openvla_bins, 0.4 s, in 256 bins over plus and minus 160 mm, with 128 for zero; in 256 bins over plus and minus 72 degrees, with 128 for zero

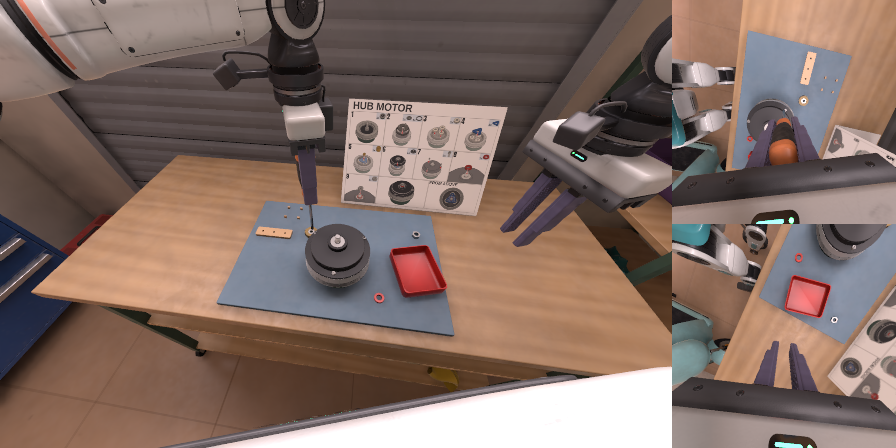R 311 14 384, -1 66 76, -22 -74 64, 20. L -52 -62 429, -1 66 75, -23 -73 64, 29. Base. Head -8 49. Camera 509, 0 -66 -75

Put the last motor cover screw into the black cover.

128 128 128 128 128 128 40 133 132 134 128 127 127 0 128 128 128 128 128
